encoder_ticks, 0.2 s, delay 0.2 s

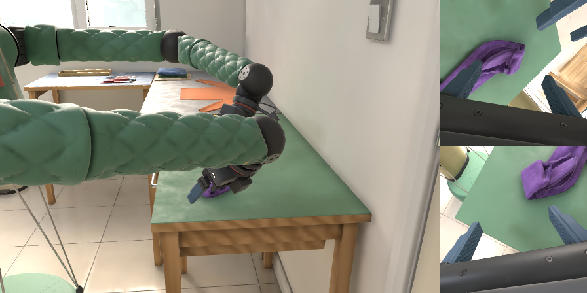R joints 93 60 -104 97 132 -80 -97, 711 -317 837, -39 54 -74, 81 59 0, 100. L joints 89 13 -94 82 121 -77 14, 745 -193 865, -42 -34 -84, -64 -55 54, 91. Torso joints 550. Base. Camera 671 -1067 1220, 7 93 -35, 100 -8 0
3104,2730,860,3157,3551,1139,942,100,3059,2199,980,2979,3421,1175,2209,91,550,0,0,2048

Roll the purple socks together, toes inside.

3099,2710,864,3134,3553,1118,916,103,3143,2195,907,3079,3310,1228,2387,100,552,0,0,2048
